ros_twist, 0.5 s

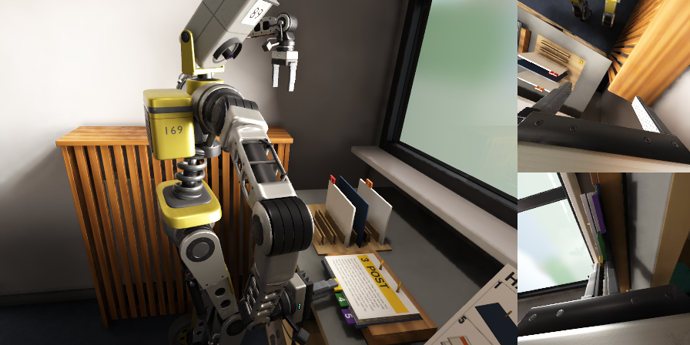R 233 -418 55, 100 -3 0, 0 0 -100, 5. L 374 150 468, 0 0 -100, 0 100 0, 110. Base. Camera -180 -840 590, 39 83 -39, 91 -41 4

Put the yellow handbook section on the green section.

right_twist: {linear: {x: 0.000, y: 0.000, z: 0.000}, angular: {x: -0.01, y: 0.01, z: 0.00}}
right_gripper: {position: 0.016}
left_twist: {linear: {x: 0.000, y: 0.000, z: 0.000}, angular: {x: 0.00, y: 0.00, z: 0.00}}
left_gripper: {position: 0.110}
cmd_vel: {linear: {x: 0.000, y: 0.000}, angular: {z: 0.000}}
